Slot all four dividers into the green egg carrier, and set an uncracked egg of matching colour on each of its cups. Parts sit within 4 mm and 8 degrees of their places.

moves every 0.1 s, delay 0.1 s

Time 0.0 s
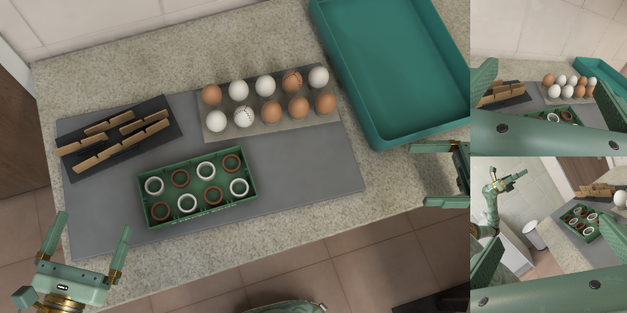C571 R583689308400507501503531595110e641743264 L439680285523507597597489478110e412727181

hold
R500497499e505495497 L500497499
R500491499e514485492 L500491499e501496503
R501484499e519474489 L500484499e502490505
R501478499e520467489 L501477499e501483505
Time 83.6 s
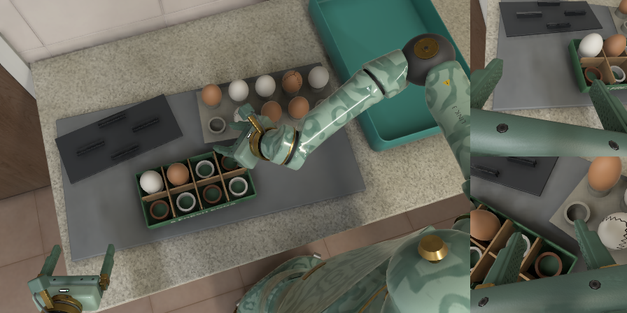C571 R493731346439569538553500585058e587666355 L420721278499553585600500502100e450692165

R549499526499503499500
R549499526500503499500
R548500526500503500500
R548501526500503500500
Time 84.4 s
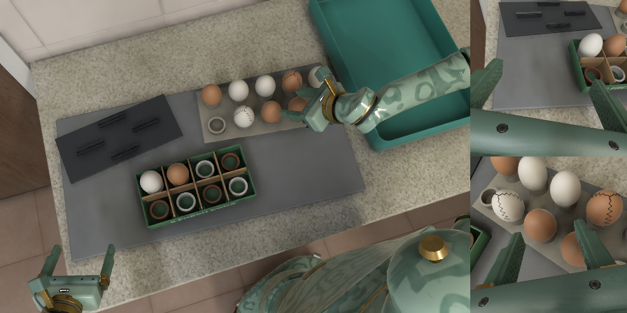C571 R535732369442569543560500580058e633663352 L420721278499553585600500502100e450692165

R511504506
hold
hold
hold
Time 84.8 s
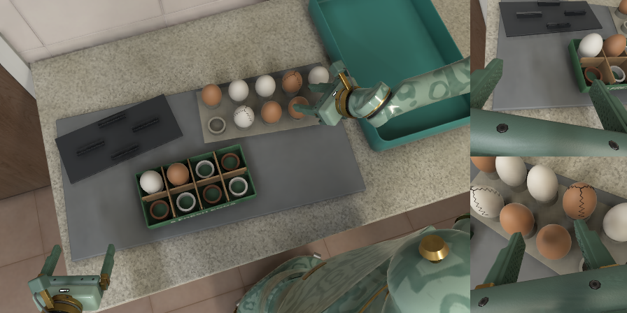C571 R539733371443569544561500579058e636664351 L420721278498553585600500502100e450692165

hold
R497507502500500500503
R495515503
R495520503
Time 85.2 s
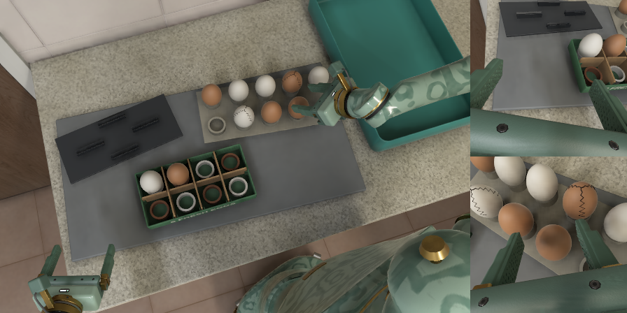C571 R538735372443569544561500579061e635664351 L420721278498553585600500502100e450692165

R496520502500501500500
R498520501e490508503
R500518500
R501512500
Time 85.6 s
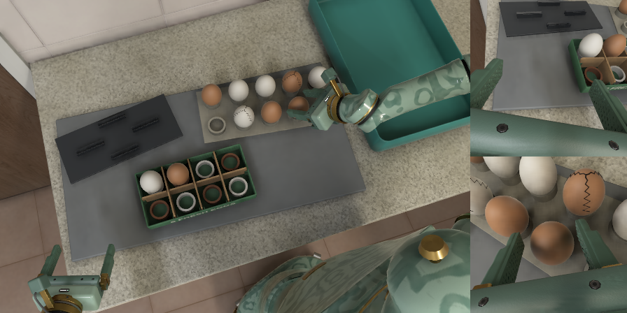C571 R537744373443569544562500579061e630668353 L420721278498553585600500502100e450692165

hold
hold
hold
R500499499500500500497
hold
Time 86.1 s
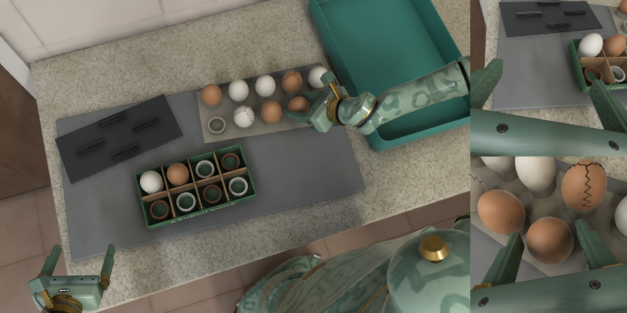C571 R537746373443569544562500579061e629670353 L420721278498553585600500502100e450692165

R500500500500500500497
hold
R500500500500500500497
hold
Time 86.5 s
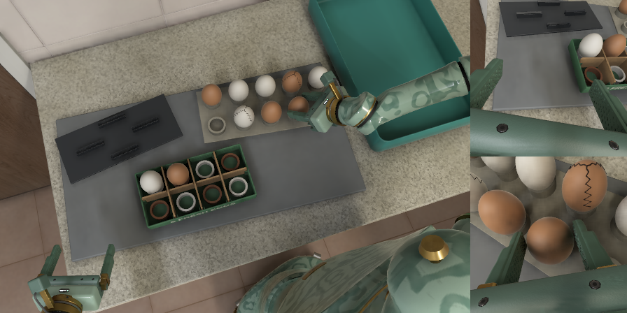C571 R537746373443569544562500579055e629670353 L420721278498553585600500502100e450692165

R500499500500500500497
hold
R500494500
R500485499
R498474498500499500500
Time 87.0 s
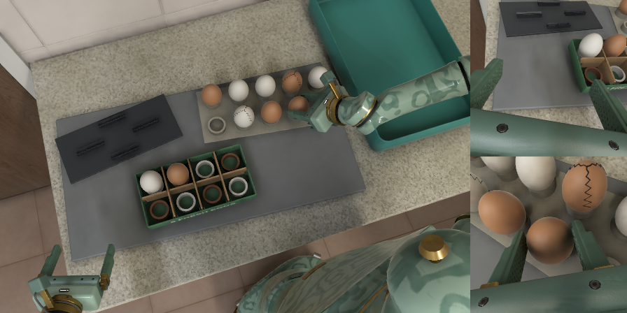C571 R537745373443570544562500579051e630670353 L420721278498553585600500502100e450692165

R494465496
R484464489500498500500
R471471479500498500500
R461479471500497500500
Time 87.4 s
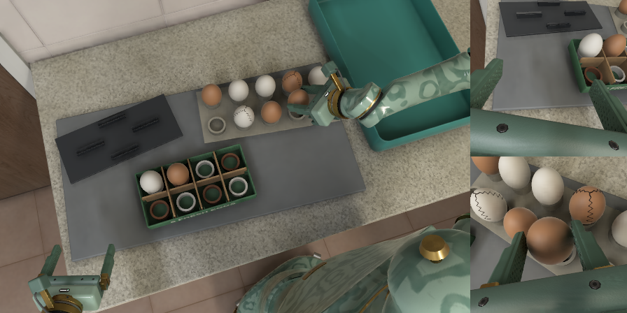C571 R534733371443570543560500580051e630663353 L420721278498553585600500502100e450692165

R458485468
R457488468500498500500
R457491467500498500500
R456492467500497500500e446497501
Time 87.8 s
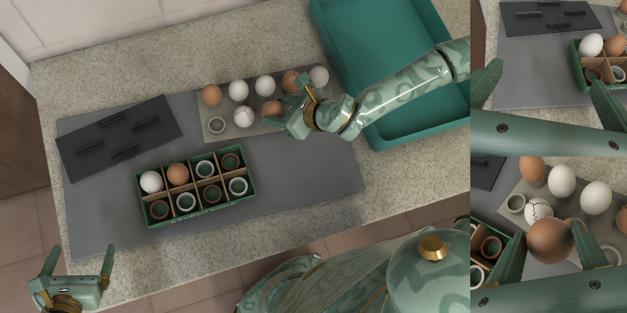C571 R517726358442570542558500582051e613661357 L420721278498553585600500502100e450692165

R456493467e447497498
R456494467500498501500e447496494
R457495468500498501500e449500490
R457496468500497500500e451502487
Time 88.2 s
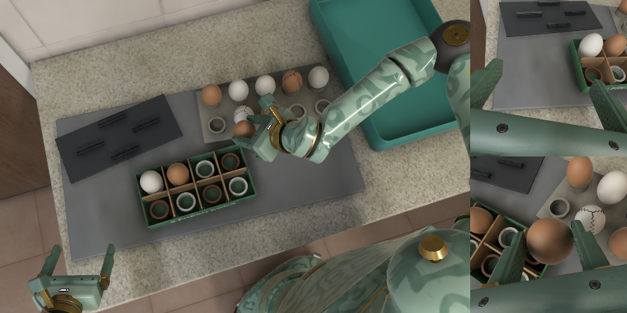C571 R499724344440570540555500583051e591660356 L420721278498553585600500502100e450692165

R457497468500497500500e451502483
R457498467
R457497467500498501500
R458499467500497501500
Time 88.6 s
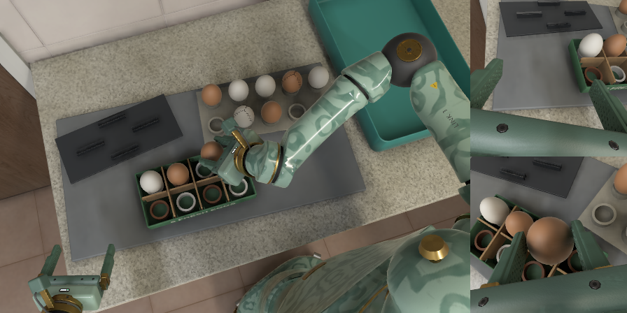C571 R481723331439570538553500585051e570660349 L420721278498553585600500502100e450692165

R457501467
R457502467500497500500
R457504467
R462507471501497501500
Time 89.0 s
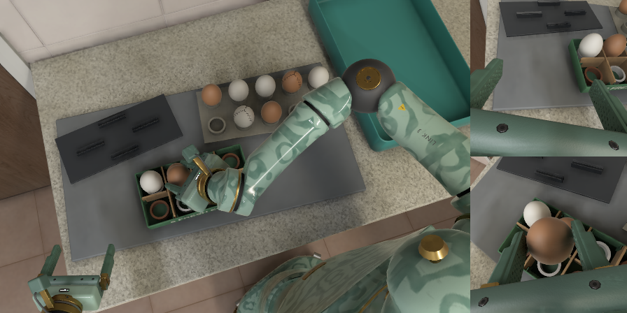C571 R463723317438570536550500587051e553663337 L420721278498553585600500502100e450692165

R469511477
R481510486500498501500
R492505494
hold
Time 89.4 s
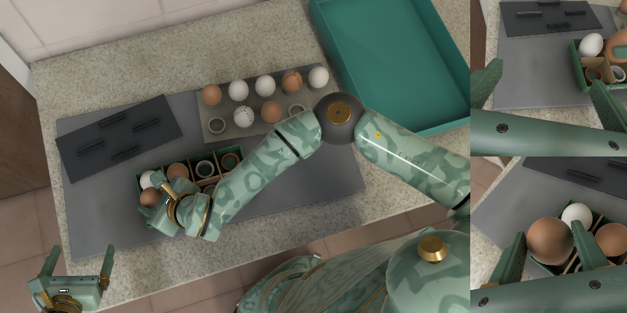C571 R450727306437570534547500588051e543668325 L420721278498553585600500502100e450692165

hold
hold
hold
R501510500
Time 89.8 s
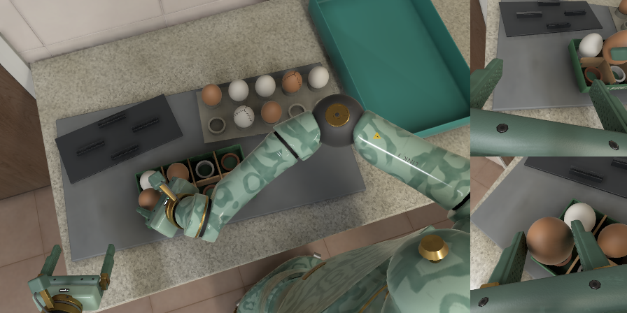C571 R449727306436569534547500588051e543668325 L420721278498553585600500502100e450692165

R501521500
R501527499
R501527499
R501528499
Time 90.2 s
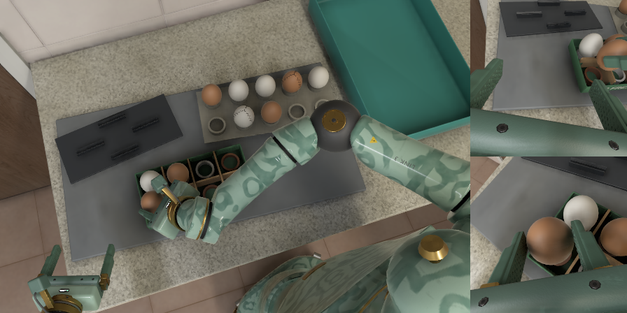C571 R449734307436569534547500588051e542673324 L420721278498553585600500502100e450692165

R501526500
R501519500
R501510499
R501504499
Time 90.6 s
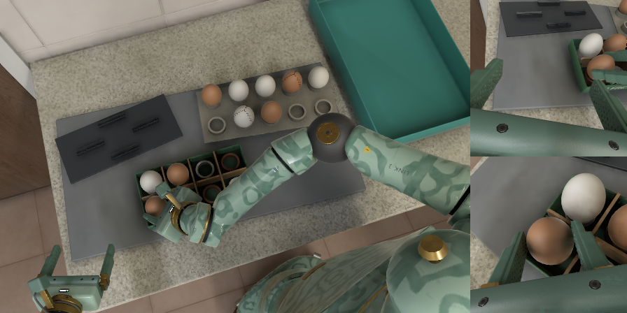C571 R449745306437570534547500588051e542679321 L420721278498553585600500502100e450692165

hold
hold
hold
R500500500500500500507
hold
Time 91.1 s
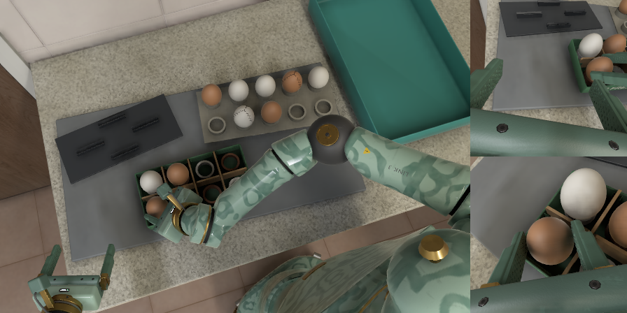C571 R450746307436569534547500588051e542680321 L420721278499553585600500502100e450692165

hold
R500500500
R500495500
R501487500
